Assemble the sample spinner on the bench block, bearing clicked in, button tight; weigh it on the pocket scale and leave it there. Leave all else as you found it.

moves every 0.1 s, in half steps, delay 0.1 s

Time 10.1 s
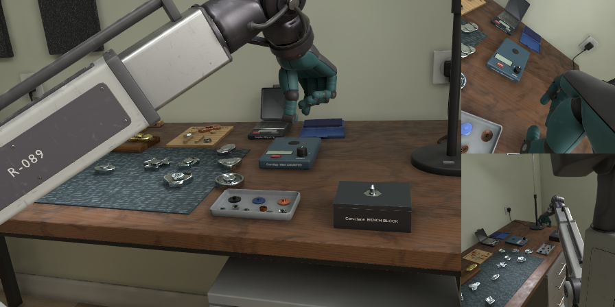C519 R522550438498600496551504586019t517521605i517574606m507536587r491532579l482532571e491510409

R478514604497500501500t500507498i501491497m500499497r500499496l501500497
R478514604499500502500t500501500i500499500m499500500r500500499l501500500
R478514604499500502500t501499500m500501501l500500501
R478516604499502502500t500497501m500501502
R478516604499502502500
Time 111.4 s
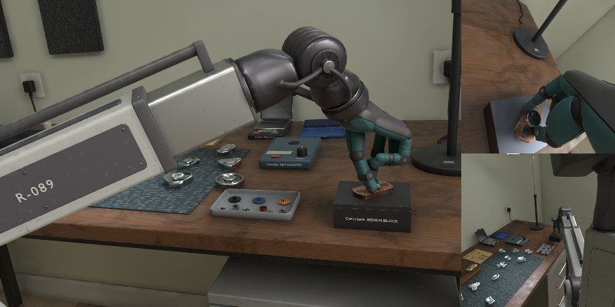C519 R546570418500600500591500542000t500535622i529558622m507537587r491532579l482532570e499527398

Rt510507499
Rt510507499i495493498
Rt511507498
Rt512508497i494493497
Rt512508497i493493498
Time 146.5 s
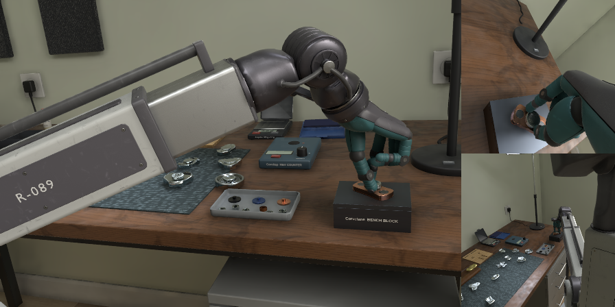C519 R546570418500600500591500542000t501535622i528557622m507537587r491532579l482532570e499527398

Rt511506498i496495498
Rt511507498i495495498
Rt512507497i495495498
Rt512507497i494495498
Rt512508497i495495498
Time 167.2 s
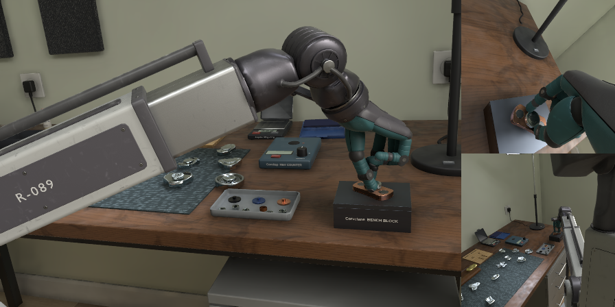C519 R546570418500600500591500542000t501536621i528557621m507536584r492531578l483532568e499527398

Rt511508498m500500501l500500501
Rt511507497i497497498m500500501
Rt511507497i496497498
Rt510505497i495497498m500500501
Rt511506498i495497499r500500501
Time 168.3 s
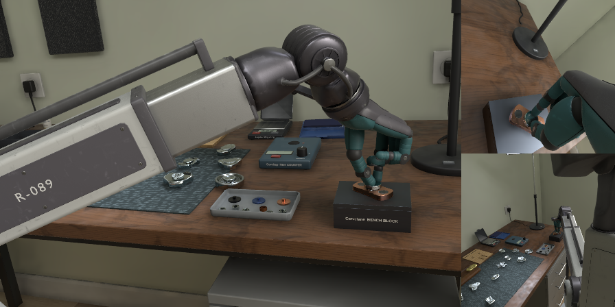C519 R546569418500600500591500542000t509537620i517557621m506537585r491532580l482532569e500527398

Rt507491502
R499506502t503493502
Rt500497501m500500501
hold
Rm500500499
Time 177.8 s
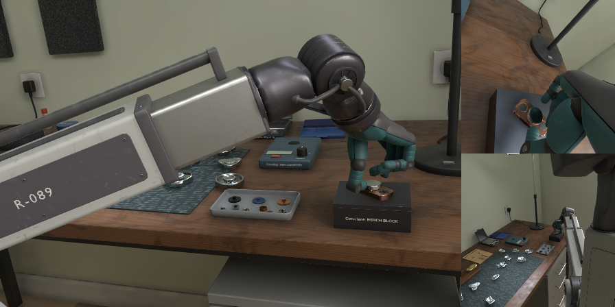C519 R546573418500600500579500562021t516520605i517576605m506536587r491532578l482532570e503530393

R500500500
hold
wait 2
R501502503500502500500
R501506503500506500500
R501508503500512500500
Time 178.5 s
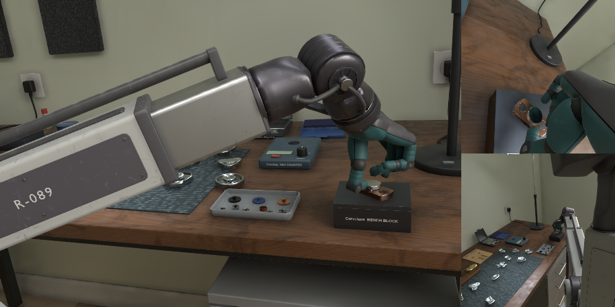C519 R546573417500600500579500561021t516520605i517576605m506536587r491532578l482532570e503530393

R498510504499514502500
R499510502497512501500
R501510503
R501510503500502500500
R499508502
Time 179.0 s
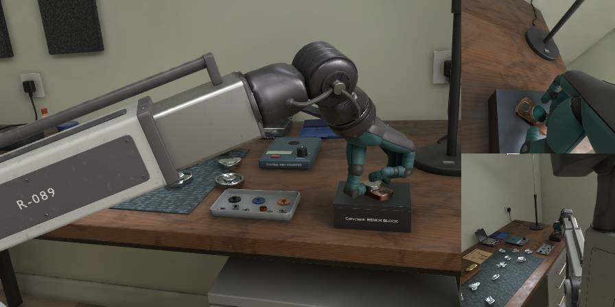C519 R546575418500600500584500554021t516520605i517576605m506536587r491532578l482532571e501531395

hold
R502504501
hold
R501504503
R499504502
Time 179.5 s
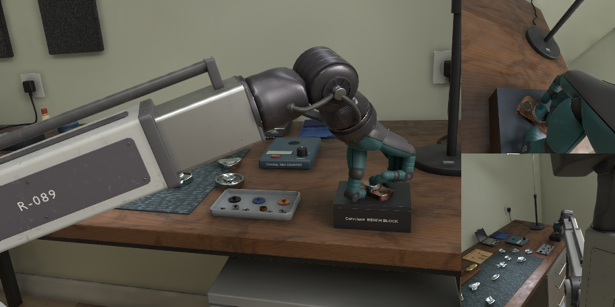C519 R546577418500600500584500554021t516520605i517576605m506536587r491532578l482532571e502533395

R501500503
R499500502
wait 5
Rt501503499i501496501
Rt501504498i501495500
Rt501504499
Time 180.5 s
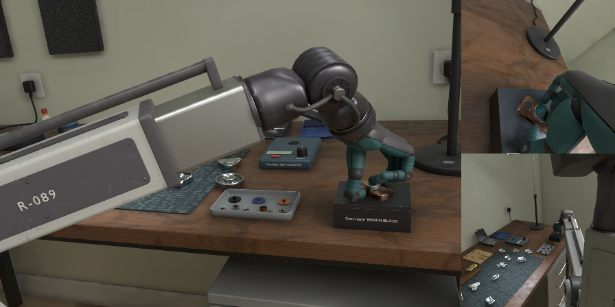C519 R546577418500600500584500554019t517521605i517575605m506536587r491532578l482532571e501533395

Rt500504500i500495500
Rt500504500i500495500
Ri500495500
Rt500498500i500499500
Rt500502499i500496498m500500499r500499498l501500499
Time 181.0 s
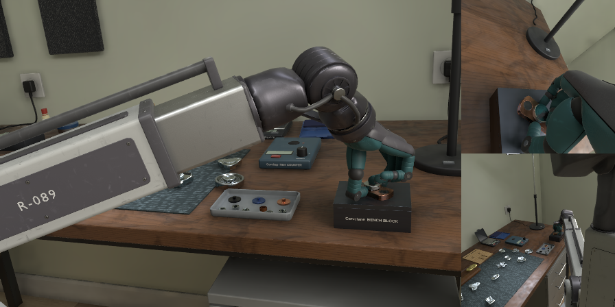C519 R546577418500600500584500554012t517526604i517569605m507536587r491532578l482532571e501533395

Rt500506498i501493497m500498496r500499496l502499496
R502502501t501509497i502491496
R502502501t501509497m500498496r500499496l502499496
R501504503t501511496i501490496m500498496r500499496l501499496
Rm500498496r500499496l501499496
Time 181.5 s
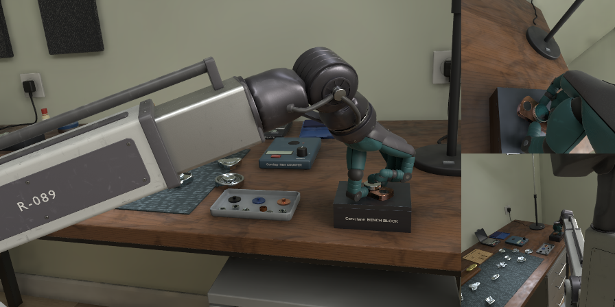C519 R546577417500600500584500554010t517526604i518567604m507534582r492530574l483531565e501533395

R501502503t501510497m500499496r500499496l501499496
Ri502490496m500499496r500499496l501500496
Rm500499496r500499496
Rm500499496r500499496
Rm500500496r500499496l500501498
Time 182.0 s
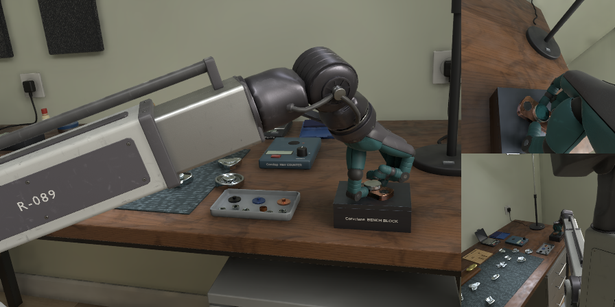C519 R546577418500600500584500554008t517526604i518567605m507532575r492529569l484530559e502533395

hold
Rm500500497r500500496
hold
R501500503
R499496502
R499494502
R501490503t502511495m500501499r500501498
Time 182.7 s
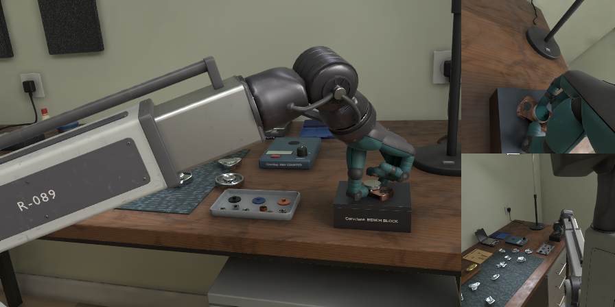C519 R546577418500600500584500554008t517526605i518567605m507532571r492528565l483531557e501532395

R501488503
R501486503
R501484503i501492497
R502484501
R500488500
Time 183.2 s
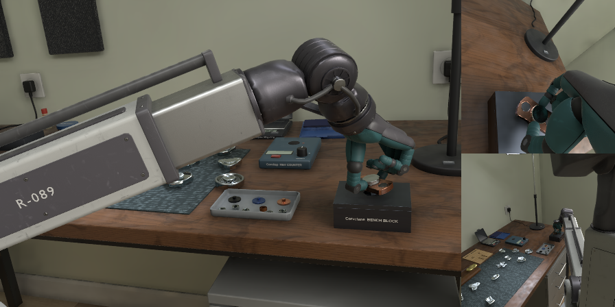C519 R546574418500600500584500554008t518526605i518566604m507533570r492529565l483531557e501530395

hold
R499496502
hold
hold
hold
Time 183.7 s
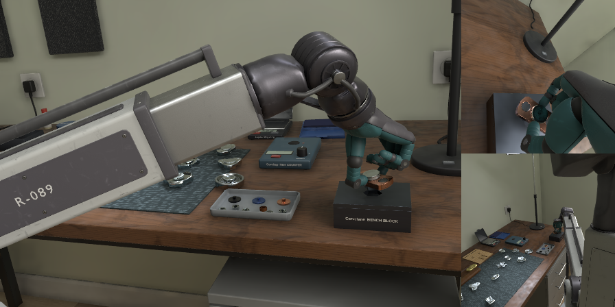C519 R546572418500600500584500554008t518526605i518567605m507533570r492529565l483531557e501529395

R499484513
R497472527
R491474551
R486484570
R484492580500502500500
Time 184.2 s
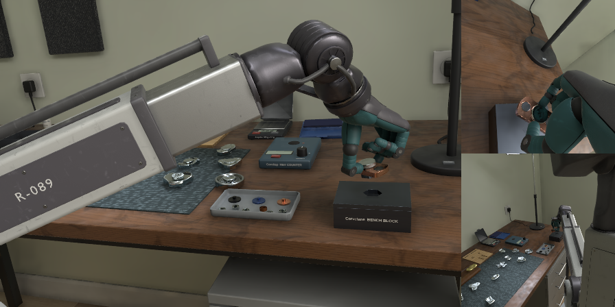C519 R545568423500600500584500554008t518526605i518567605m507533570r492529565l483531557e501525399

R486498581499502502500
R486500581501502503500
R486500581501502503500
R483498582501502503500
R483498582500504504500
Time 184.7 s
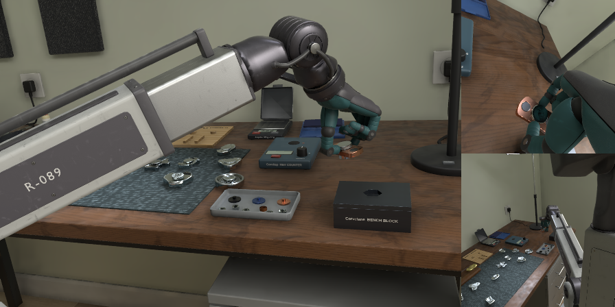C519 R541567444498600500585502552008t518526605i518567605m507533570r492529565l483531557e498524417

R484500580
R486500581501502503500
R486500581501504503500
R486500581500504504500
R484500580500504504500t500511494i501492497
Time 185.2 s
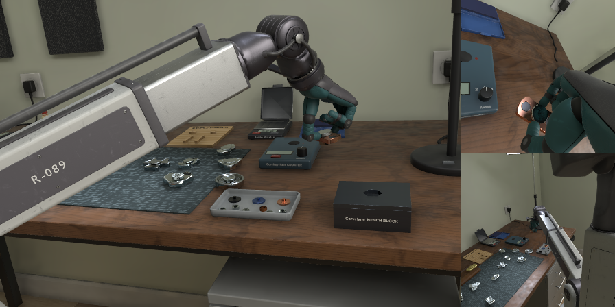C519 R537567463496600500587504550008t518526605i518567605m507533570r492529565l483531557e496524436

R484498580
R484498580501502503500
R486500581502504505500
R486500581502504505500
R486500581500504504500
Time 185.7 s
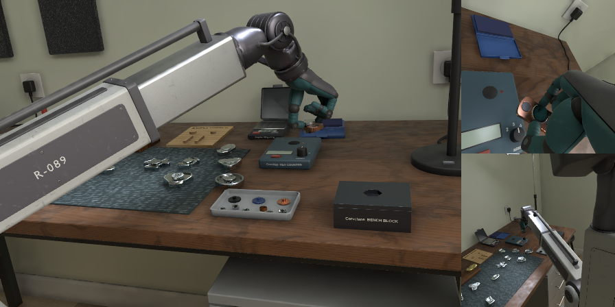C519 R532567487492600500588507546008t518527605i518567605m507533570r492529565l483531557e495523455

R484500580
R484500580501502503500
R486498581503504503500
R486498579502504505500
R485498579
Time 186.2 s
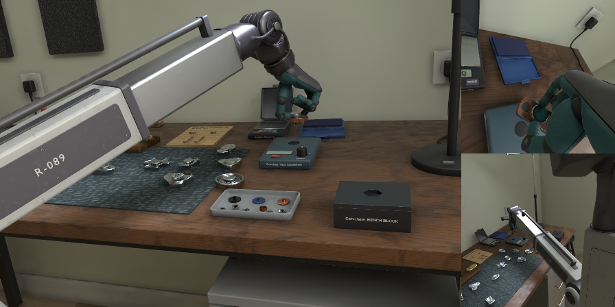C519 R528567508488599501589510544008t518527605i518567605m507533570r492529565l483531557e494522475

R484500580501502503500
R486500579501504503500
R486500581501504503500
R484498580501502503500
R485500579501502503500
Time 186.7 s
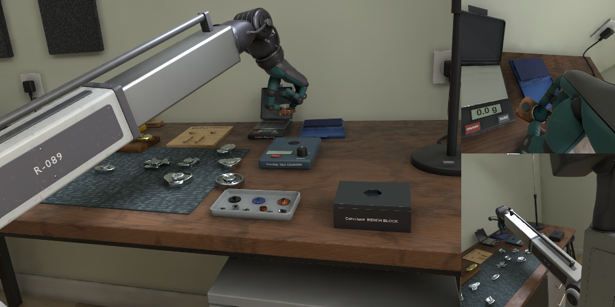C519 R523568530485599501590513541008t518527605i518567605m507533570r492529565l483531557e492521495

R485502579501502503500
R485506577501502503500
R488520567502502501500
R491536551
R494540532
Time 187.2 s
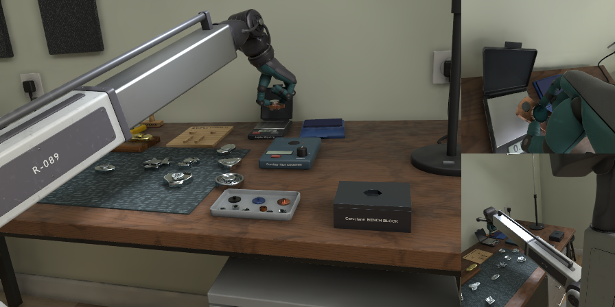C519 R519570550483599502591515539008t518527605i518567605m507533570r492529565l483531557e491522514

R498532514
R500518504
hold
hold
hold
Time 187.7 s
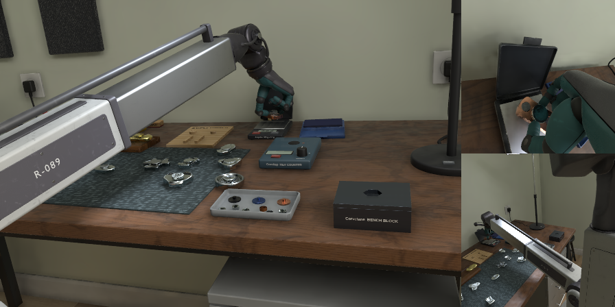C519 R518577555484599502591514539008t518527605i518567605m507533570r492529565l483531557e490529518

hold
hold
R501496498
hold
R501498498
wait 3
R501502498
R501506498
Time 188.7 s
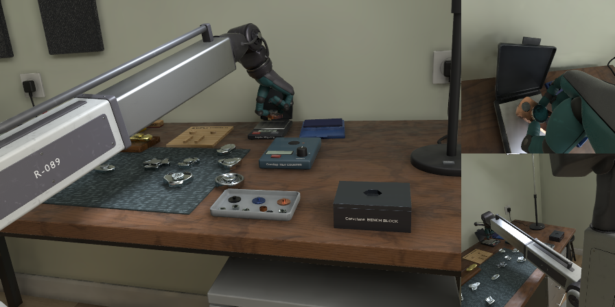C519 R518577554484599503591514539008t518527605i518567605m507533570r492529565l483531557e490528518

R500508500
R500506500
R500506500
R501506498
R501506498
